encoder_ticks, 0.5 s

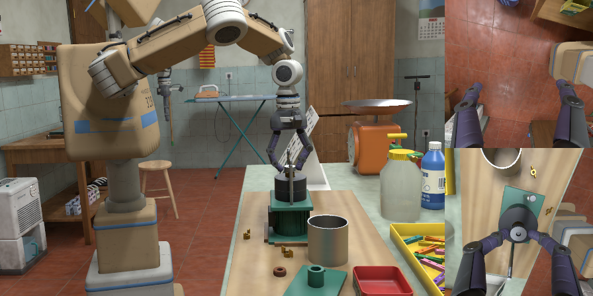R joints 118 27 -128 88 -66 25 -29, 445 -287 199, 0 0 -100, -100 6 0, 32, tips 0 -24 146, 0 24 146. L joints -40 138 -81 79 49 42 -134, 166 714 231, 0 0 -100, 0 -100 0, 126, tips 0 75 146, 0 -74 147. Torso joints 538. Base. Camera 117 -1365 470, 14 97 -19, 99 -15 -5
3392,2358,591,3050,1296,2330,1719,32,0,-24,146,0,24,146,1593,3615,1129,2942,2609,2526,526,126,0,75,146,0,-74,147,538,0,0,2048

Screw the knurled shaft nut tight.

3393,2359,592,3051,1295,2329,1136,22,0,-20,146,0,20,146,1593,3615,1129,2942,2610,2526,526,126,0,75,146,0,-74,147,538,0,0,2048
